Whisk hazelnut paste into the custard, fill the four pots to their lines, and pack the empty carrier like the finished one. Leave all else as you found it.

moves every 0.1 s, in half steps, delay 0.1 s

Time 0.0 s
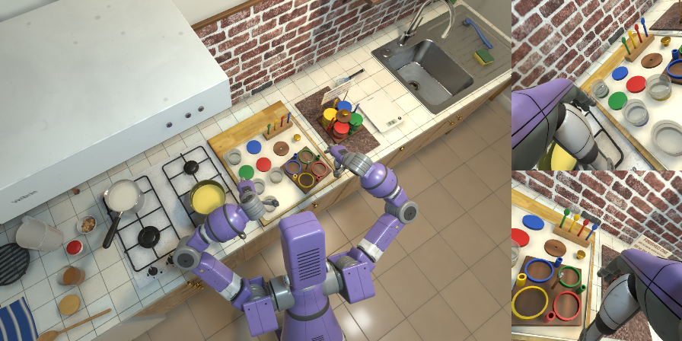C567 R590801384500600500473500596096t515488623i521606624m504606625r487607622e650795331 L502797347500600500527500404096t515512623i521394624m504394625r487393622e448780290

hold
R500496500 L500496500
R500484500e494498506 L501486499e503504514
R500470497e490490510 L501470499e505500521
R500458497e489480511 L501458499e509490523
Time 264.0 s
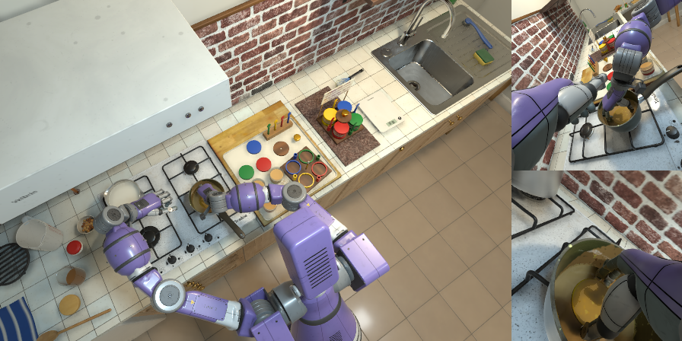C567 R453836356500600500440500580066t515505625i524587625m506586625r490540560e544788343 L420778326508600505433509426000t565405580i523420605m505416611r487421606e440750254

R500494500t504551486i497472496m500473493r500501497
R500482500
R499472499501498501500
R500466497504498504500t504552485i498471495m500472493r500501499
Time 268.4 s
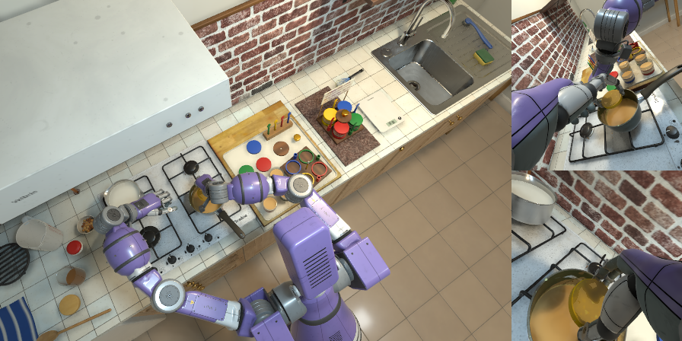C567 R457810357500600500437500578066t515505624i525586625m507586625r490543556e547771345 L419778326508600505433509426000t565405580i523420605m505416611r487421606e440750254

R602516538499478499500e614516563
R602518538499476499500e614518552
R602518538499476499500e614518541
R601518537500476500500e618520531
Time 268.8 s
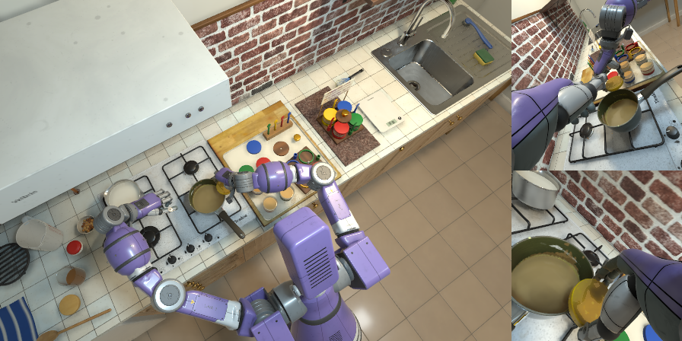C567 R478813365500600500425500566066t515505624i525586625m507586625r490543556e568773357 L420778327508600505433509426000t565405580i523420605m505416611r487421606e440750254

R604518540500476500500e616520521
R602518538499476499500e612520511
R604516540499476499500e609516503
R604520540499476499500e609518494
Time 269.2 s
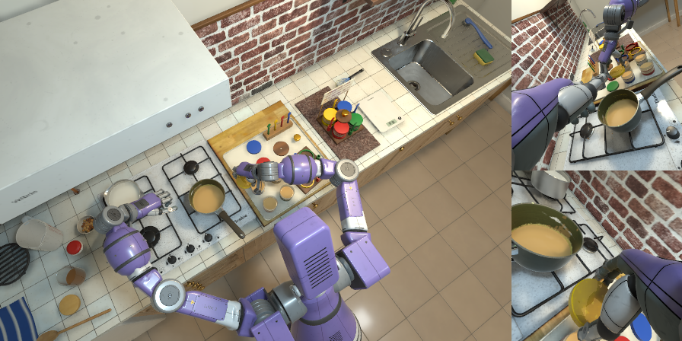C567 R499817373500600500415500552066t515505624i525586625m507586625r490543556e592777362 L420778327508600505433509426000t565405580i523420605m505416611r487421606e440750254

R602516538500476500500e599516487
R604518540500476500500e597514480
R600520538499476499500
R594520535499478499500
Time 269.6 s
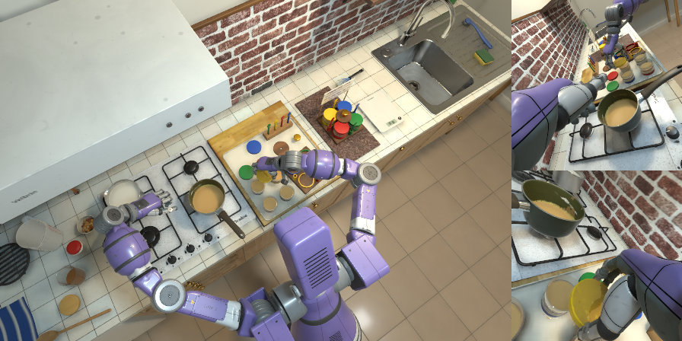C567 R521821381500600500407500536066t515505624i525586625m507586625r490543556e614780359 L420778326508600505433509426000t565405580i523420605m505416611r487421606e440750254

R565532525500484500500
R537538514500490500500
R514528505
R503512503
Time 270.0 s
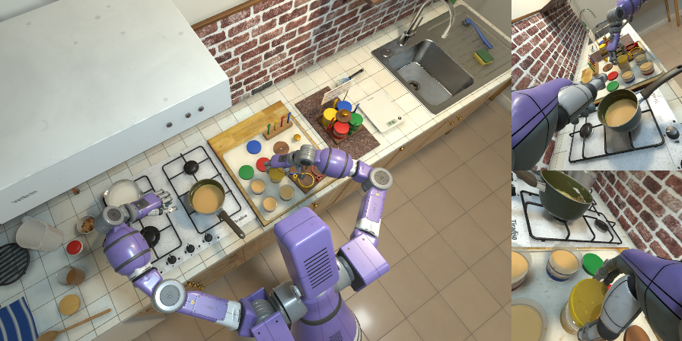C567 R533827386500600500404500527066t515505624i525586625m507586625r490543556e626784355 L420778326508600505433509426000t565405580i523420605m505416611r487421606e440750254

hold
hold
R506502500503500508500
R510502498506500517500
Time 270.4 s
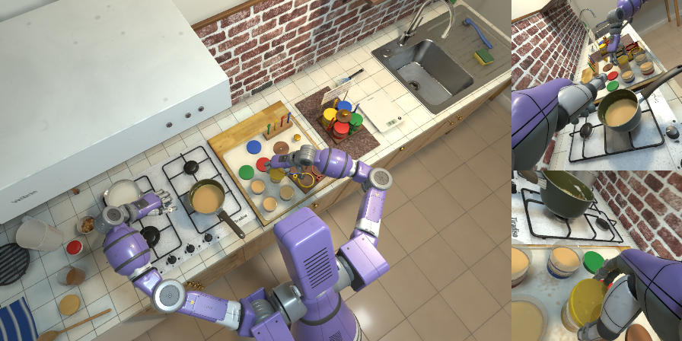C567 R533828386500600500404500526066t515505624i525586625m507586625r490543556e626784355 L420778326508600505433509426000t565405580i523420605m505416611r487421606e440750254

R513504498507502524500
R510502498506502523500
R504504499503500514500
R499506499
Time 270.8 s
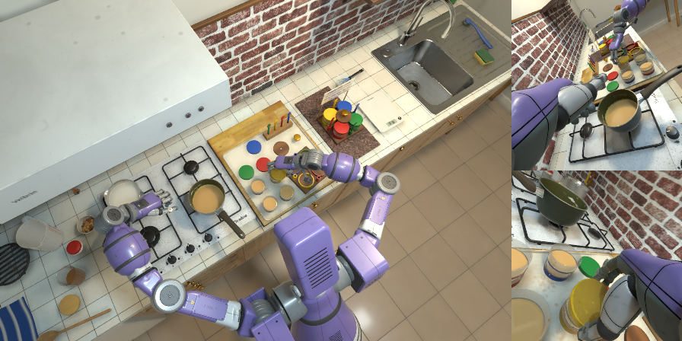C567 R535828386485599505405484527066t515505624i525586625m507586625r490543556e634786351 L420778326508600505433509426000t565405580i523420605m505416611r487421606e440750254

R496506501
R493504502
R492502503499500496500
R492502503497500492500
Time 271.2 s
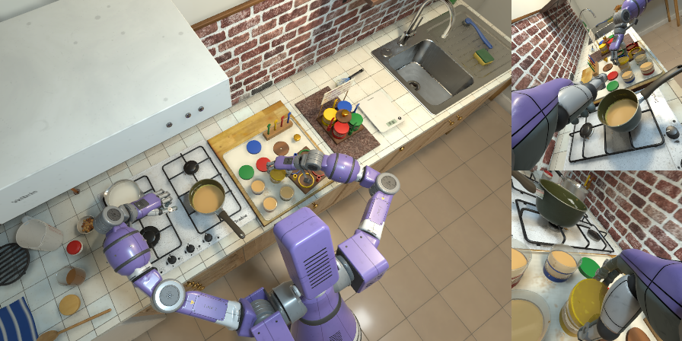C567 R534830386484599505405483527066t515505624i525586625m507586625r490543556e634787351 L420778326508600505433509426000t565405580i523420605m505416611r487421606e440750254

R492504503497500489500
R493506502497500483500
R496508501496500482500
R494506500496500482500
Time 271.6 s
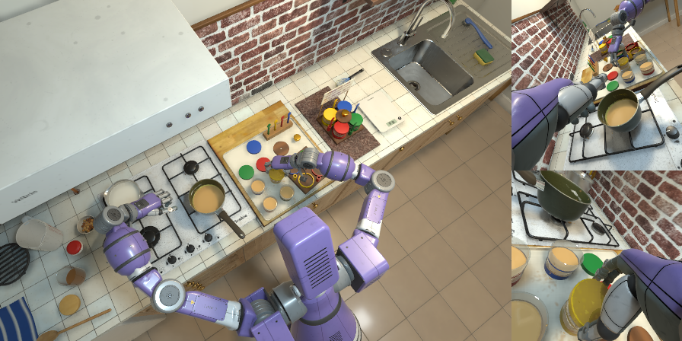C567 R533831387494600502404493527066t515505624i525586625m507586625r490543556e629787353 L420778326508600505433509426000t565405580i523420605m505416611r487421606e440750254

R497504500497500489500
hold
hold
hold
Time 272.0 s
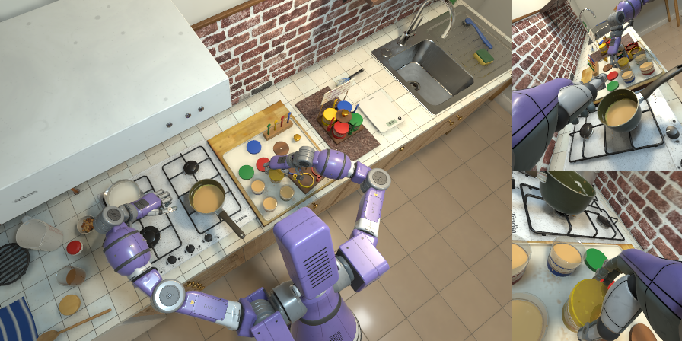C567 R532831387500600500404500527066t515505624i525586625m507586625r490543556e625786355 L420778326508600505433509426000t565405580i523420605m505416611r487421606e440750254

Rt503531497i498484499m499484498
Rt500503500i500498500m500498500
Rt500499500i500501500m500501500
Rt500499500i500502500m500502500
